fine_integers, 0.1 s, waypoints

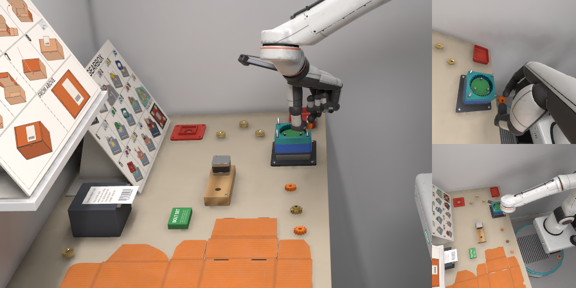R 432 -178 910, -1 -1 -100, -52 -85 1, 8, tips 25 45 155, 26 86 157, 9 63 91, -14 60 82, -31 59 74. Base. Camera 423 1433 1677, 13 -89 -44, -99 -11 -9
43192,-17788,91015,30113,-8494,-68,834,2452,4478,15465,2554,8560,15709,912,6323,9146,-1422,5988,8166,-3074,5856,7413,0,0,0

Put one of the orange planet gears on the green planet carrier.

45299,-23188,91731,30026,-8378,-97,0,2504,4794,15325,2612,8187,15556,913,6292,9145,-1465,5962,8221,-2971,5759,7549,1,1,0
